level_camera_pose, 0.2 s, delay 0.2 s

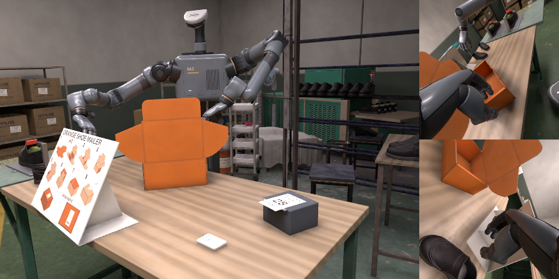R -528 296 1323, -24 92 -31, 80 1 -60, 30, tips 17 24 123, 26 70 124, 6 70 125, -15 70 121. L 3 270 1416, 1 100 0, 99 -1 12, 30, tips 17 -24 123, 26 -70 124, 6 -70 124, -15 -70 121. Base. Camera 1239, -1 21 98, 100 4 0
R368574581476592469580501440030t500500500i500500500m500500500r500500500 L501567604501600500599499512030t500500500i500500500m500500500r500500500 B500500500

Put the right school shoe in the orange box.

R359574579472591468576500435030i501500500 Li500499500
